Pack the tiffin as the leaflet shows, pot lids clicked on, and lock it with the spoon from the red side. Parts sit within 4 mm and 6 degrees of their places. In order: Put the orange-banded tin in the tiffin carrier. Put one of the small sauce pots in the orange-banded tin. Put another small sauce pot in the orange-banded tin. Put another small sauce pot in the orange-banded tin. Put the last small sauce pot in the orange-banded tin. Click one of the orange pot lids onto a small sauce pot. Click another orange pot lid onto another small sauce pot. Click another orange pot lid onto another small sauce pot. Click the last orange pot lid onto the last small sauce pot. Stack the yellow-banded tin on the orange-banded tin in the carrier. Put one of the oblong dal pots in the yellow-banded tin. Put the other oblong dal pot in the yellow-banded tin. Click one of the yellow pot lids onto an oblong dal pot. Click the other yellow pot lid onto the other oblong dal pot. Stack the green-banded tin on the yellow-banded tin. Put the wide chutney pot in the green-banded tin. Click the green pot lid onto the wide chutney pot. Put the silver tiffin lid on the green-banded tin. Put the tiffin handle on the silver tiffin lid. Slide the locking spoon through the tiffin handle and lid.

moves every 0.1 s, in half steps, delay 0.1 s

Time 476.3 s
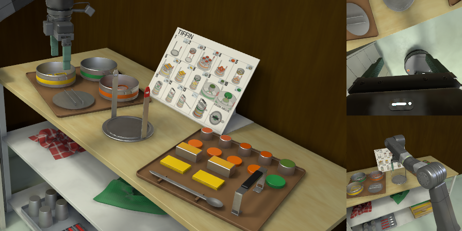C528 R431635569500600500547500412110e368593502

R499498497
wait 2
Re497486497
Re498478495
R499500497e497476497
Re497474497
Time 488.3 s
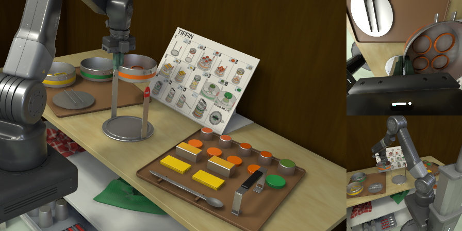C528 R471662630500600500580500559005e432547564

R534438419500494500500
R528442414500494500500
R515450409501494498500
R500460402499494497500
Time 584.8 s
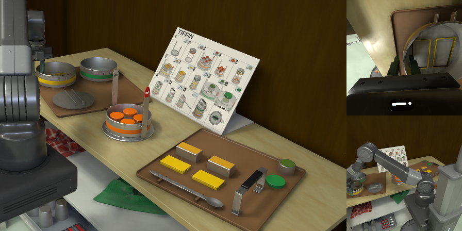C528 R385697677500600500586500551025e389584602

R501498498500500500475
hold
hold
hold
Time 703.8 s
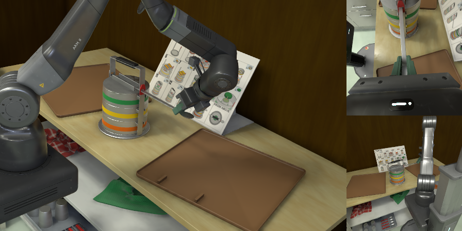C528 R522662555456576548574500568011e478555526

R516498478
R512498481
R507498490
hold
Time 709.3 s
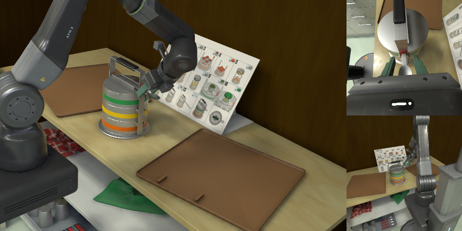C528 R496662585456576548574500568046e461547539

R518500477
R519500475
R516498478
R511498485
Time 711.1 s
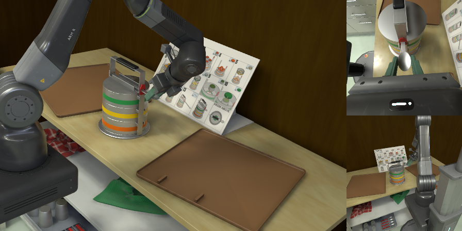C528 R500662579456576548574500568032e464548537

R485498511
R486498512
R490500509
R491500505
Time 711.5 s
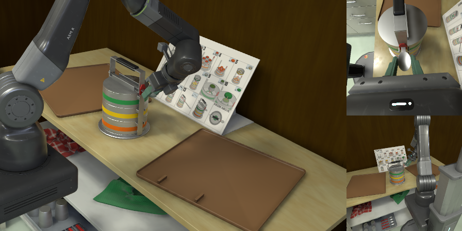C528 R498662582456576548574500568032e463548537

R492498503500500500516
R495498502
hold
hold
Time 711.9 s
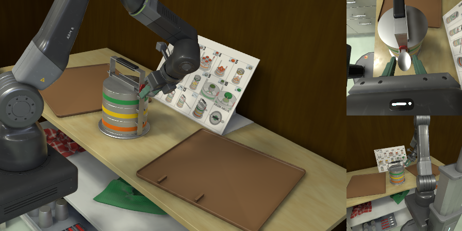C528 R497662583456576548574500568048e462548538

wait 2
R498484499
R499464497
R510438487
R522420473
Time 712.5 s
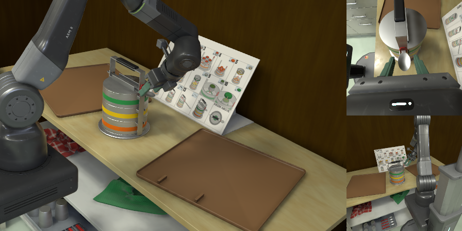C528 R498657582456576548574500568048e458545535

R534416460
R538424455
R534438460
R527456468
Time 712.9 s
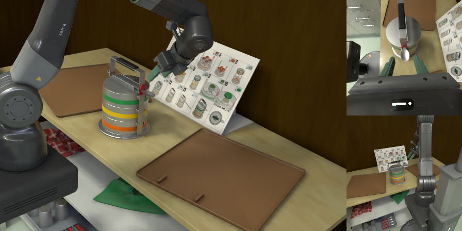C528 R505639574456576548574500567048e455542529

R517474479
R508486490
hold
R498498499
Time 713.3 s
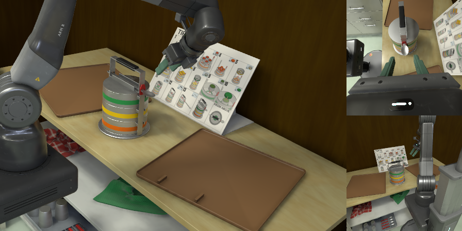C528 R509634570456576548574500568048e455542528

hold
hold
hold
hold
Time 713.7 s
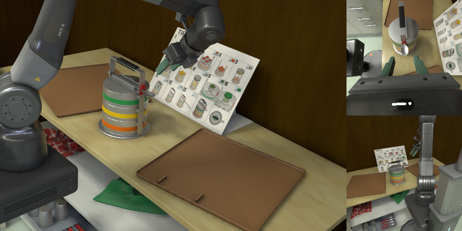C528 R509634570456576548574500568048e455542528

hold
hold
hold
hold
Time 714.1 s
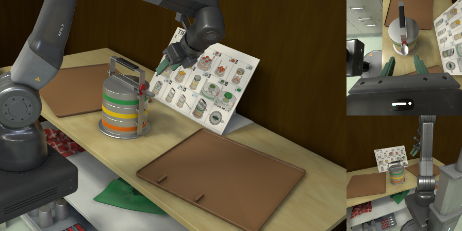C528 R509634570456576548574500568048e455542528

done
